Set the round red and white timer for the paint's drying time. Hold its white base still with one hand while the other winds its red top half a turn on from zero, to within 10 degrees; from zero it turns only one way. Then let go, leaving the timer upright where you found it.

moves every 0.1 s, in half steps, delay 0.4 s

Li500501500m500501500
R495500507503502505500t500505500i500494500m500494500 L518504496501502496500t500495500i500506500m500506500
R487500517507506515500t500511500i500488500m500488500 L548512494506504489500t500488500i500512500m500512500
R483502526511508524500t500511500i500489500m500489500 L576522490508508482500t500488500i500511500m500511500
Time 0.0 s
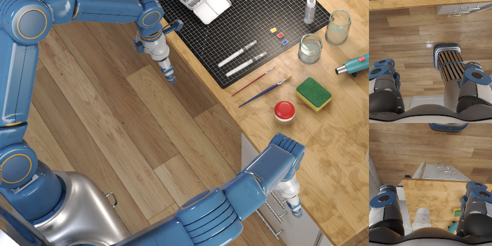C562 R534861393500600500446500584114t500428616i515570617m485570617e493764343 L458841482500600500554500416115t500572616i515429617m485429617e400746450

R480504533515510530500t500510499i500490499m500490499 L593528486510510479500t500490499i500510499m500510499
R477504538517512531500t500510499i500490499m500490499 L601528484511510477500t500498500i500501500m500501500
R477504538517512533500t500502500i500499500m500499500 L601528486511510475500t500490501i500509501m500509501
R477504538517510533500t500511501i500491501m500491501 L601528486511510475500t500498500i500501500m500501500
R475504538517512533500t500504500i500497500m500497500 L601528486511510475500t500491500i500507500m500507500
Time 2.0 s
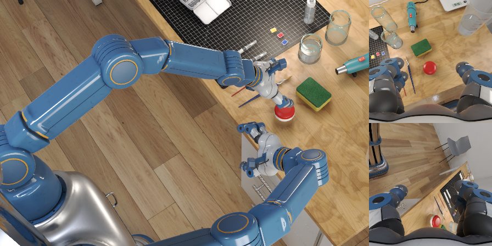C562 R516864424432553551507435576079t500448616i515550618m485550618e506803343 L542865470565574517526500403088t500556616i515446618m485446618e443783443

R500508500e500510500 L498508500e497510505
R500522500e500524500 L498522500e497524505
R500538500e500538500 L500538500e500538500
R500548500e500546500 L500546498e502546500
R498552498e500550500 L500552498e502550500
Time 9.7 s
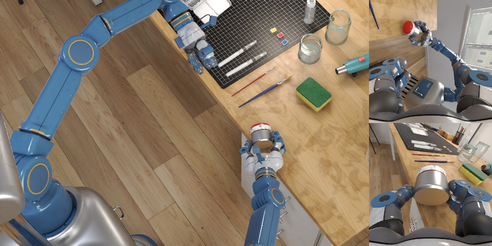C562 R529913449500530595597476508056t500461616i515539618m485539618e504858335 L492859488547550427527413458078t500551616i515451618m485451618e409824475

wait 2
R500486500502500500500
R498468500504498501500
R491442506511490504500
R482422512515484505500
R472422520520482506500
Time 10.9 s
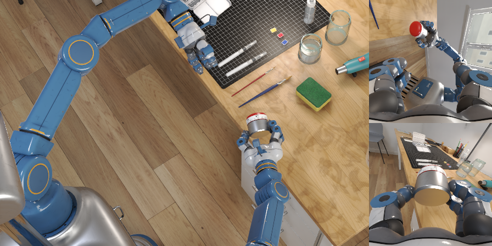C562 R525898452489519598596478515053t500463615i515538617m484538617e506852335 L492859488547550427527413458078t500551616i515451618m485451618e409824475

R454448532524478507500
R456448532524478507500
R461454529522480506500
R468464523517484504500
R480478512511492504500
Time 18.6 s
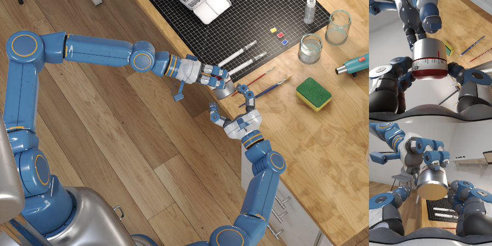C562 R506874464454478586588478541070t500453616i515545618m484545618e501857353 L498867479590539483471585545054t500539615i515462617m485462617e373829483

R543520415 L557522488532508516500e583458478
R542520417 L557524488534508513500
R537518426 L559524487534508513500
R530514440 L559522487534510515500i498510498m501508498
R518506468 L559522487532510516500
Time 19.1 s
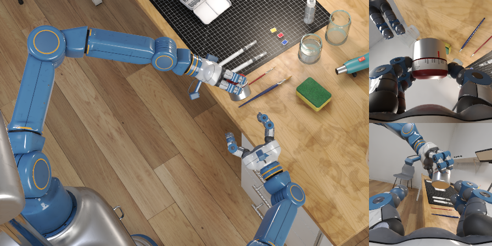C562 R518879442454478586588478541078t500449616i515550618m485550618e504856339 L511871478583554488467565569054t500539615i516462617m485462617e389820481

R506500490 L559526487532508514500
L559530487534508513500
L557536488534508515500
L556552486532508516500
L553568489530508514500
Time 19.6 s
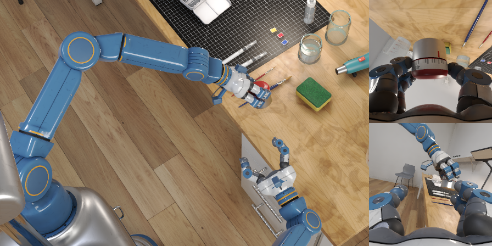C562 R526883427454478586588478541078t500449616i515550618m485550618e505858330 L527878475574567500468536588054t500539615i516462617m485462617e412814472

L539580492522506509500
L521584493513504505500
L507572496
L500554500
L498534500
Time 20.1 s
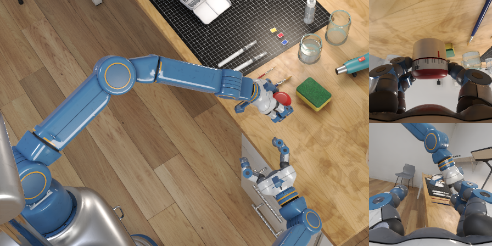C562 R526883427454478586588478541078t500449616i515550618m485550618e505858331 L543893472566574515473504596054t500539615i516462617m485462617e434821458

L498520500
L500506500i497510498m502508498
hold
hold
Lt500492499i498507499m502506499
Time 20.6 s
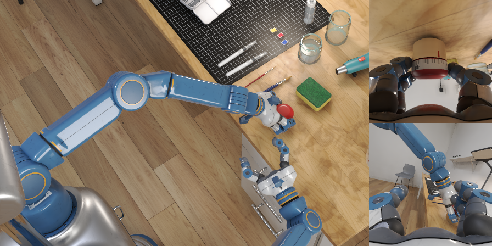C562 R526883427454478586588478541078t500449616i515550618m485550618e505858331 L545908471565574517474500597054t500539615i516462617m485462617e441833453

Lt500497500i499503500m501502500
Lt500501500i500499500m500499500
Lt500501500i500499500m500499500
Lt500502500i500498500m500498500
L498498498t500502500i500498500m500497500
L491486498t500506500i500494500m501494500e493484508
L483468496t500512500i500489500m501488500e485462514
L468436493t500516500i500485500m501485500e472428520
L459414488t500514500i500486500m500486500e465406518
L457414489e462410512
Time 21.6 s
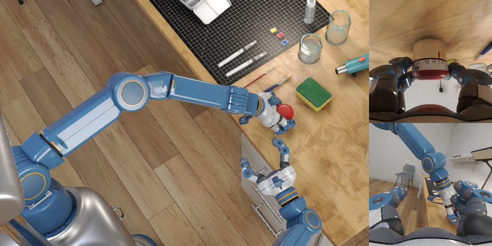C562 R526883427454478586588478541078t500449616i515550618m485550618e505858331 L545908471565574517474500597059t500541616i515460617m484460617e441833453

L465430487e465430508
L478460492e478462505
L493486497e492488502
hold
hold
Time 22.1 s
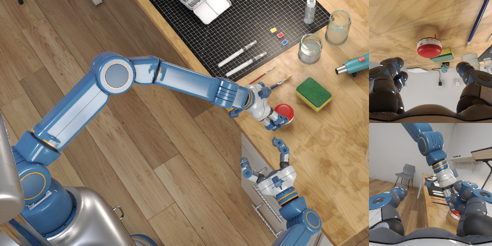C562 R526883427454478586588478542078t500449616i515550618m485550618e505858331 L536892469565574517474500597091t500558616i515444618m485444618e433814457

hold
hold
hold
hold
hold
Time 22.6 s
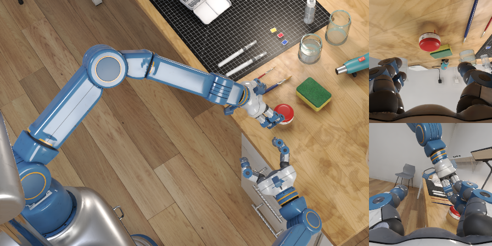C562 R526883427454478586588478541078t500449616i515550618m485550618e505858331 L534887468565574517474500597095t500559616i515442618m485442618e430809458

hold
hold
hold
hold
hold
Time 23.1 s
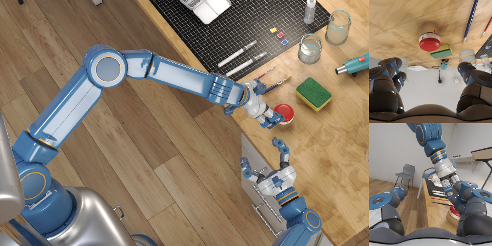C562 R526883427454478586588478541078t500449616i515550618m485550618e505858331 L534887468565574517474500597095t500559616i515442618m485442618e430809458

hold
hold
hold
hold
hold
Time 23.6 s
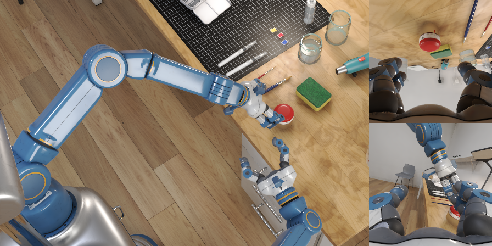C562 R526883427454478586588478541078t500449616i515550618m485550618e505858331 L534887468565574517474500597095t500559616i515442618m485442618e430809458

done
